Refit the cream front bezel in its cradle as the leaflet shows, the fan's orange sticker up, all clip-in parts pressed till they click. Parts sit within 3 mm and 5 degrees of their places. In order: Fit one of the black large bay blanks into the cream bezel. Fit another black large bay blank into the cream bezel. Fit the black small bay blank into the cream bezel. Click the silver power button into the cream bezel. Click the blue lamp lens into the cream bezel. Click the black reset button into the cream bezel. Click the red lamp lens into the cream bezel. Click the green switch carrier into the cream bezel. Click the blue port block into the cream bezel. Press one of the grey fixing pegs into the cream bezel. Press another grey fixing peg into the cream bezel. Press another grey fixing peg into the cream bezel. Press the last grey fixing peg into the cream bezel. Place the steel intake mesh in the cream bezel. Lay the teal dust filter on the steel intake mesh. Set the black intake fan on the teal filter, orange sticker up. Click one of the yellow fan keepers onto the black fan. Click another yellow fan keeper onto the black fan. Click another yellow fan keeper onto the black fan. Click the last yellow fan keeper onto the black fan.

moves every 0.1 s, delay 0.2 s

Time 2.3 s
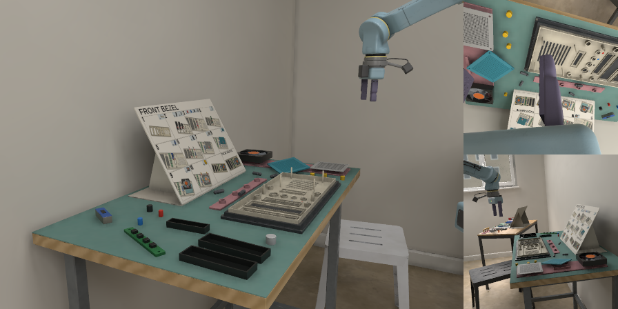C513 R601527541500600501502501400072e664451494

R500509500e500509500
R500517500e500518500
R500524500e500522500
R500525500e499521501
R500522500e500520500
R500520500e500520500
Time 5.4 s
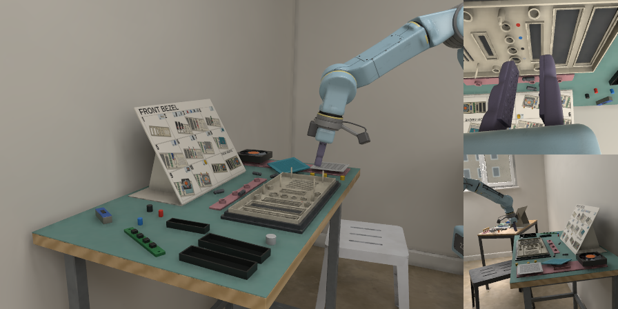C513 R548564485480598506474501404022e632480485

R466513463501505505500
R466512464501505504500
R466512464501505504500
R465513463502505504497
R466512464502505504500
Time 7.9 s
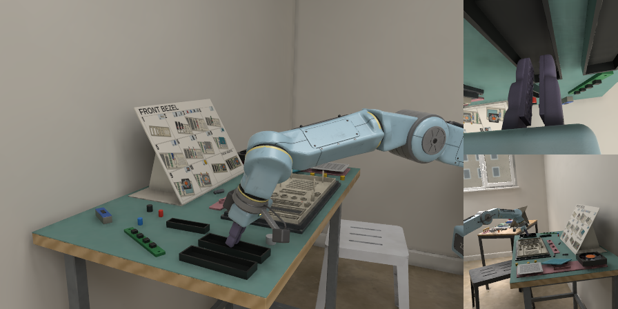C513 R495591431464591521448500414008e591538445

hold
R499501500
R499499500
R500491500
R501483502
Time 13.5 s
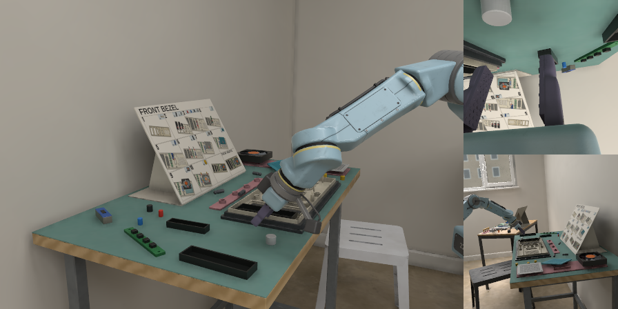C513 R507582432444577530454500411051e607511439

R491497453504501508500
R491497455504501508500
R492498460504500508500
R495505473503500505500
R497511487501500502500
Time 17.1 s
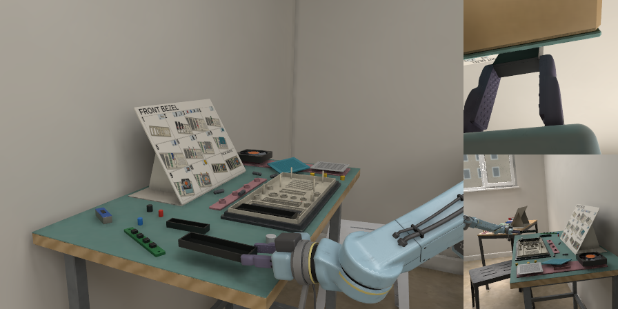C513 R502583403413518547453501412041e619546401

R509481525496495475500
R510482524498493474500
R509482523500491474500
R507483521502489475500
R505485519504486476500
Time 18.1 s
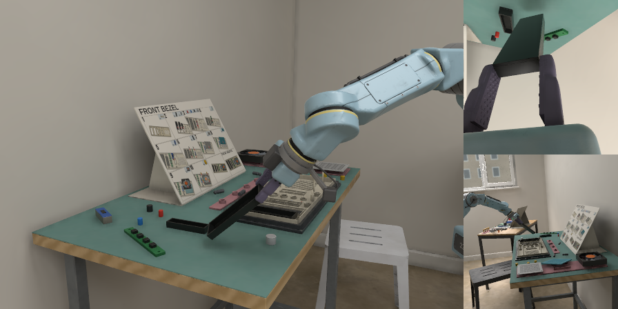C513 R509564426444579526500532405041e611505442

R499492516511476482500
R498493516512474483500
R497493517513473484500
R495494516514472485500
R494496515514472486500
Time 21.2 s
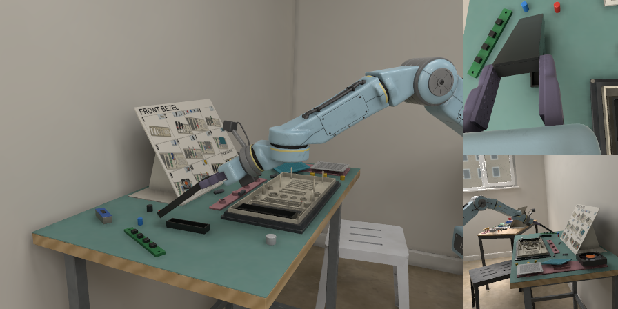C513 R483565461416546529532499595041e600511460

R502514498
R506511497499499499500
R512504495499499498500
R518498495499500497500
R521496493499500496500
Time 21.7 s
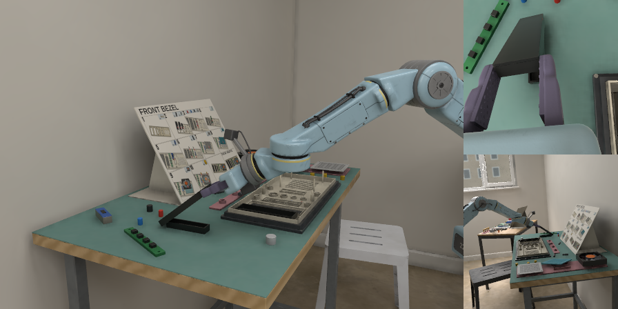C513 R484571460416547528532500595041e600512459

R521497493499500496500
R520497494499500496500
R520497493499501496500
R520496493498501496500
R518496493498500496500
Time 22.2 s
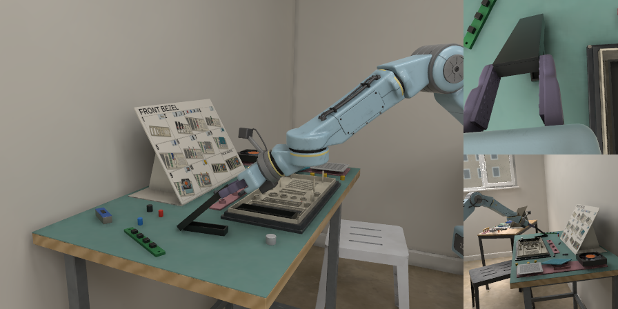C513 R496569456420554527532500595041e607502458

R511494497
R502490500500500498500
R495484504
R489481510500499500500
R477488520500498501500
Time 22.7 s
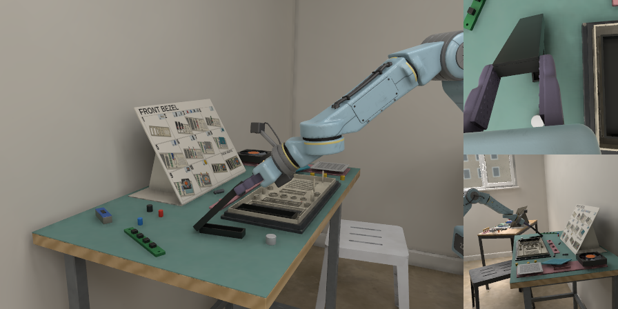C513 R501565454423558526532500595041e611498460

R465497529500497502500
R460501533500497502500
R460499534500497502500
R461497532500497502500
R464497530501497502500
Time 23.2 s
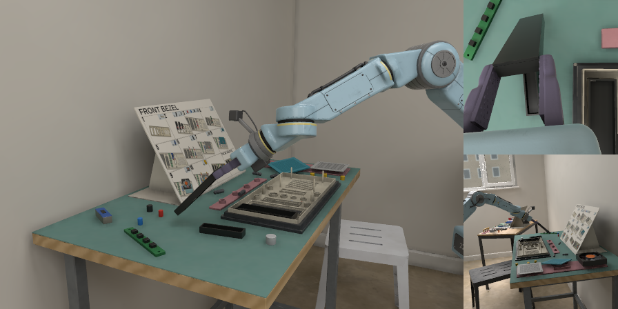C513 R486561468421557523528500596041e601508472

R476503521501497501500
R488510511
R495508504
R498503501500500501500
hold
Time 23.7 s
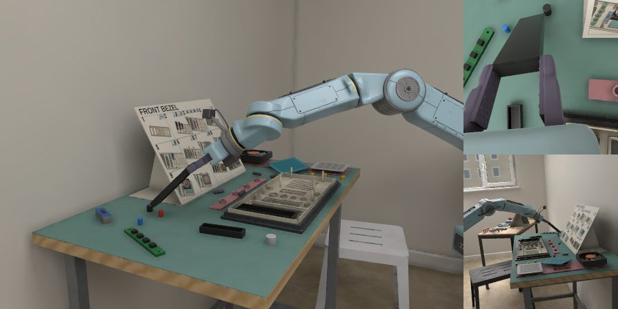C513 R473562479419556520524500597041e594519480

hold
R501506499
R502512498
R502514497500500499500
R505512498
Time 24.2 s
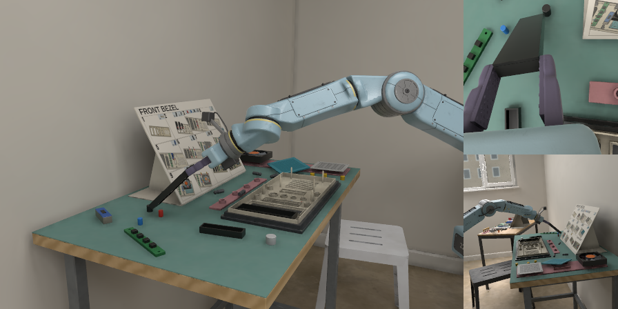C513 R473564479419555520524500597041e593519479

R511507500500500498500
R518500500500500497500
R521497501499500497500
R521497501499500497500
R521498501499500496500
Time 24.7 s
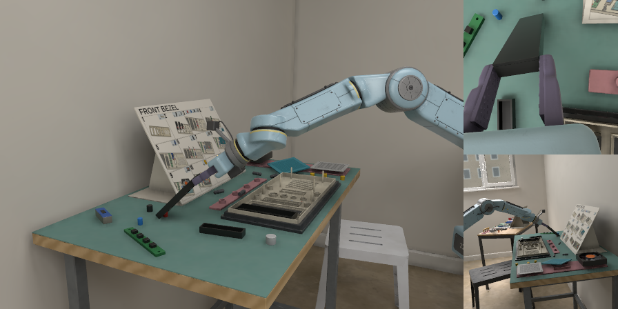C513 R478569478421557520524499597041e596515478

R521497501499500496500
R521498501499501497500
R521498501499501497500
R521497500499500497500
R520497501499500496500
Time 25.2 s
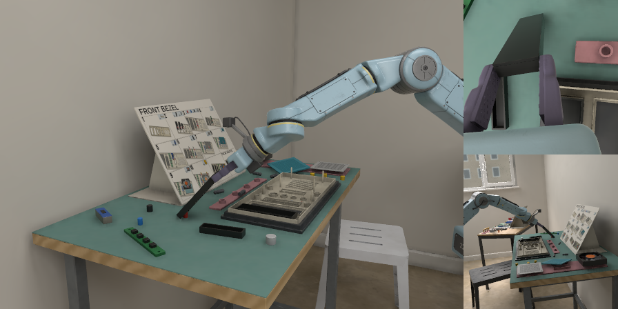C513 R489567479424562519524500597041e603505479

R515497501
R509494501500500498500
R503487500
R495481500500501500500
R478488502501504504500
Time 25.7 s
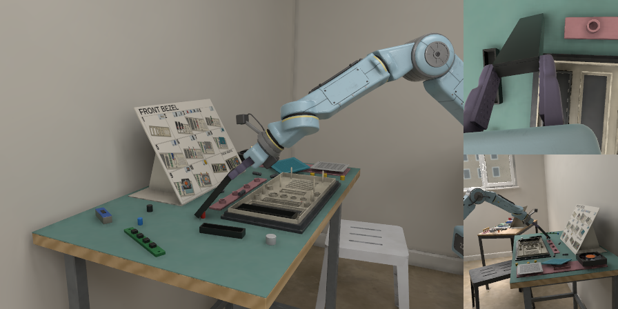C513 R498565479427566519524499597041e609498481

R462499504502507508500
R453505504503508509500e469539486
R452504505504508510500
R458503505503507509500
R466501502503506508500
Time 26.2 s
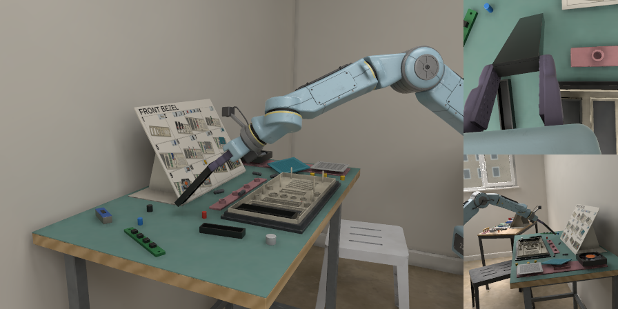C513 R484561481424560527533499594041e601508478

R470498503503505507500
R477505502503504505500
R486512501502503503500
R493510500
hold
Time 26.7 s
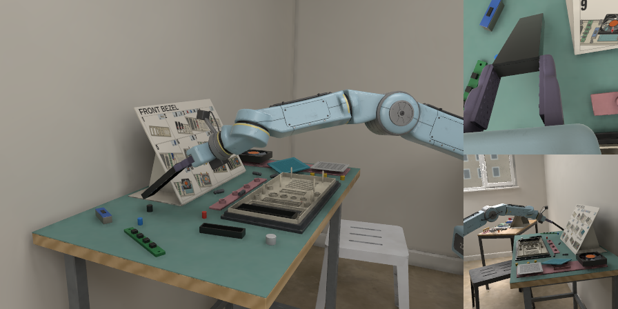C513 R466562483421548538543500590041e588532472

R500500501500500501500
hold
hold
R499506497500503500500
R498511495500505500500
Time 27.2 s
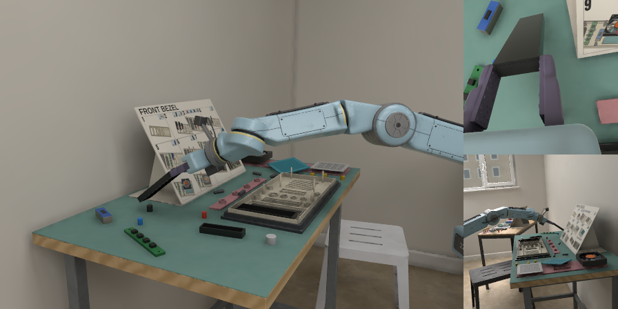C513 R465565483421546540544500590041e586536471

R497514493501506500500
R499512494500507500500
R505508492499505499500
R511502490499502497500
R516495489498501497500
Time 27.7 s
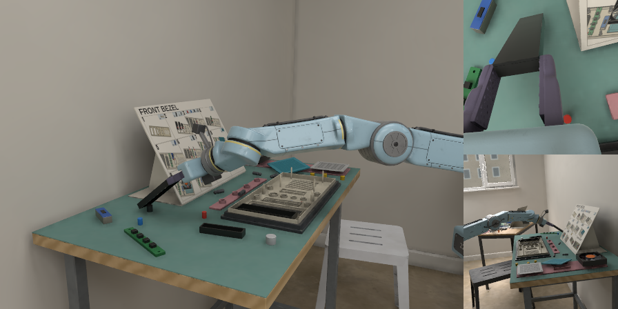C513 R464571480425547547553500585041e584547466

R517498488497501496500
R518496489498500496500
R519496489498500496500
R519496488497500496500
R518496488497500496500
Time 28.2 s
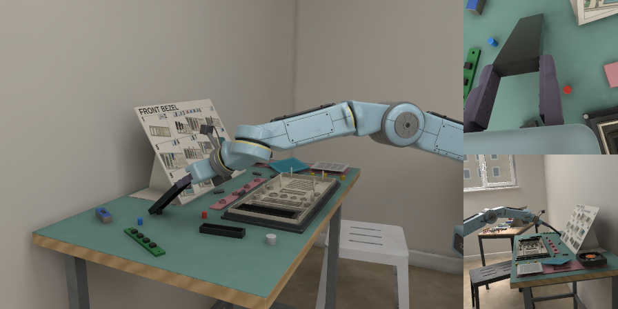C513 R473569474429553546554499584041e590529464

R517496489497500496500
R517496489497500496500
R518496489498501495500
R518496488498501495500
R517496488497500496500
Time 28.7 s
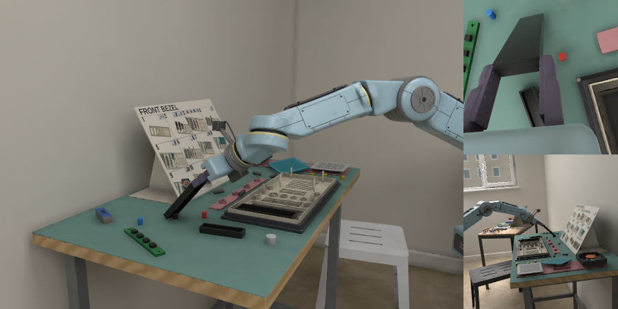C513 R481567468432560543554500584041e594520463

R518496489497500496500
R518496489497500496500
R516496489498500496500
R507492495
R497488500
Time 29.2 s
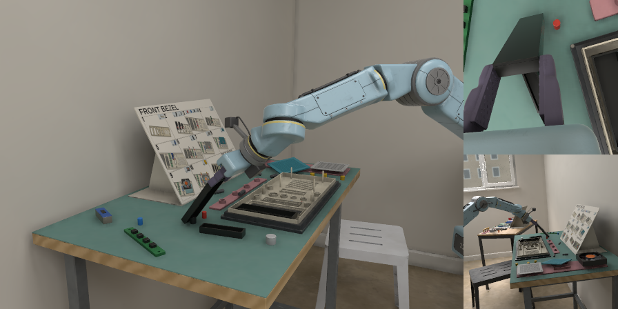C513 R491565462438567540554500584041e600511462

R487490501502500504500
R479494497505500509500
R468505493509500515500
R459515491512500519500
R461516491512500517500
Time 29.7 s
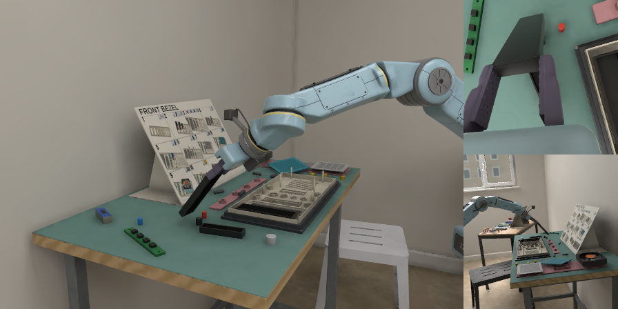C513 R488560460435563542554500584041e599513459

R468511491510500515500
R473507493508499514500
R479512494507499510500
R488515497504500506500
R495511499502500503500
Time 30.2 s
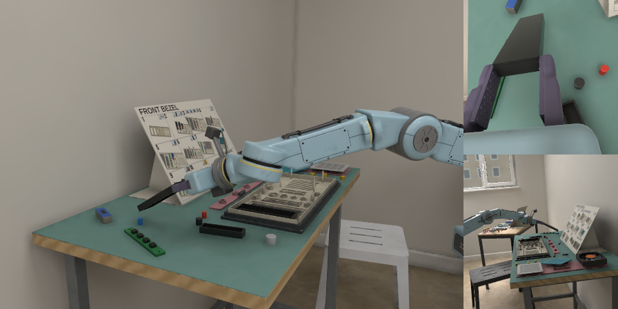C513 R470567456421533551555500584041e589540449

hold
R500501500
hold
hold
R499505500
R499511500
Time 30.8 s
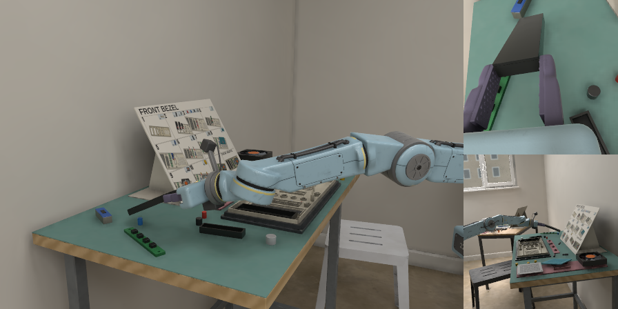C513 R467571455419527553554499584041e587551448

R500515499
R502513497500499500500
R508507493499499499500
R515500490497500497500e508468495
R519495488497500496500
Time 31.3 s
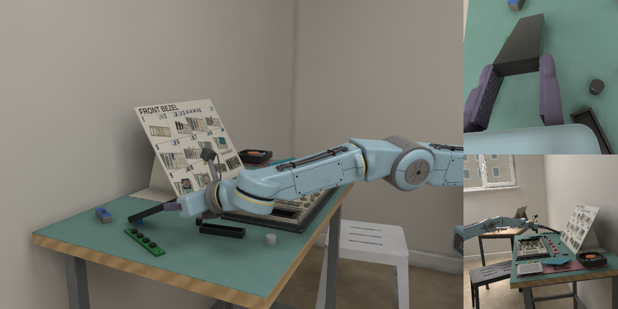C513 R467577454419527552554499584041e587553448

R518495489497500496500
R518495488498500496500
R519495488498500496500
R519496489497501496500
R518496489497501496500
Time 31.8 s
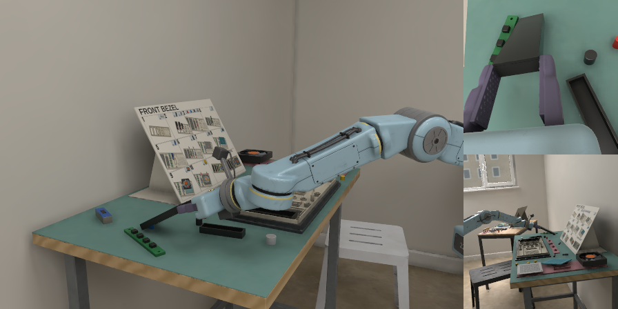C513 R476575448421534550553500584041e592536444

R518496488497500495500
R519495488497500495500
R519495488498500496500
R518496488498500496500
R518496488497500496500
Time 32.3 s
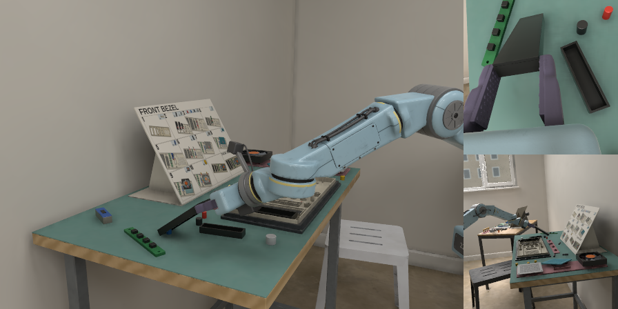C513 R486573442424543549554500584041e598524442

R518496489497500496500
R519496488498500496500
R519496488498500496500
R519496488497500496500
R518496488497501495500
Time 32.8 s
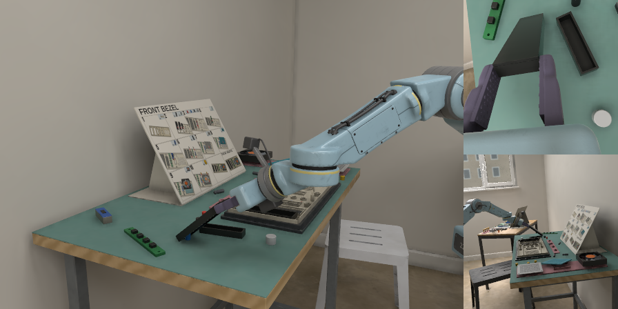C513 R497570435428551546554500584041e605514440

R518496488497501495500
R518496488497500496500
R519496488497500496500
R519496488498500495500
R512494492498500496500
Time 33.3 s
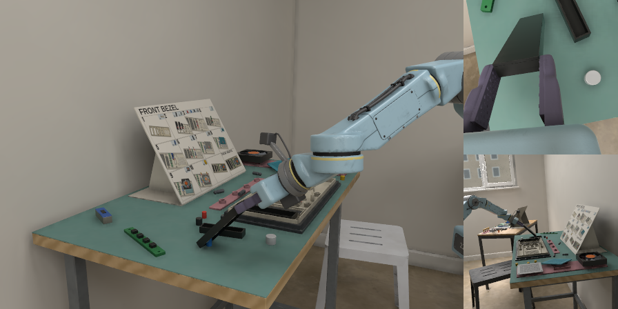C513 R506568429432559544554500584041e609508440

R504491498
R496484503
R491478505501498502500
R477487513503494505500
R462501522505491509500
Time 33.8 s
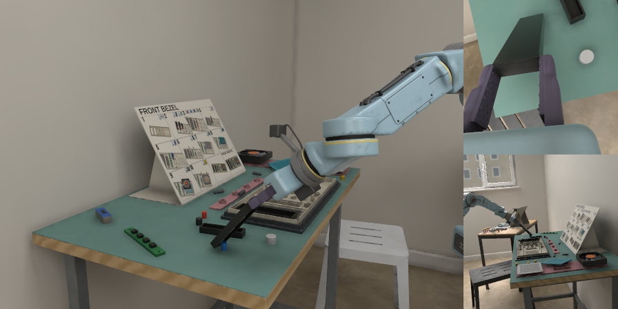C513 R511563426435563542554500584041e612504441

R453511527505489510500
R452511526505488511500
R453511527505488512500e477524514
R453512526504488512500
R453513527503488512500
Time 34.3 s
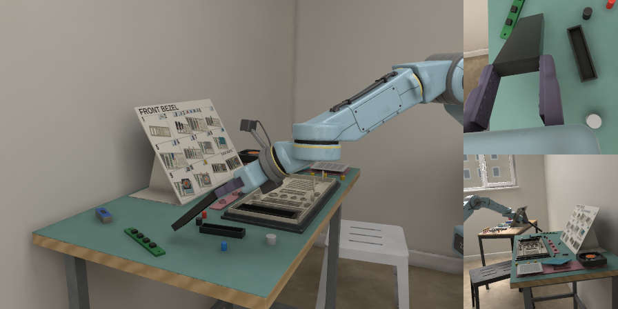C513 R491563437420549535540500592041e605511446

R453514526503488512500
R454516525503489512500
R455517525503489512500
R464515519502490510500
R475511514501493507500
